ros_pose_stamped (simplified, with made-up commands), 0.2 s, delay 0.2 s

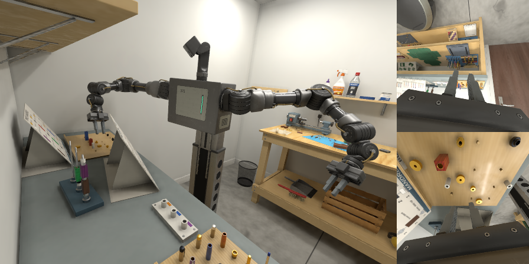R 395 -494 974, 11 45 -89, -99 2 -12, 28. L 95 702 975, 59 -32 -74, 54 84 7, 22. Base. Camera 917 616 1341, -79 -55 -28, -59 80 9
right_pose: {position: {x: 0.3954, y: -0.4936, z: 0.9740}, orientation: {x: -0.690, y: 0.683, z: 0.120, w: 0.204}}
right_gripper: {position: 0.0285}
left_pose: {position: {x: 0.0946, y: 0.7016, z: 0.9747}, orientation: {x: 0.275, y: 0.892, z: -0.071, w: 0.351}}
left_gripper: {position: 0.0224}
base: {forward: 0.0000, left: 0.0000, turn_left: 0.000}

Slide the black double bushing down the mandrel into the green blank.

right_pose: {position: {x: 0.3142, y: -0.5484, z: 0.9399}, orientation: {x: -0.582, y: 0.767, z: 0.154, w: 0.221}}
left_pose: {position: {x: 0.0941, y: 0.7018, z: 0.9748}, orientation: {x: 0.275, y: 0.892, z: -0.071, w: 0.351}}
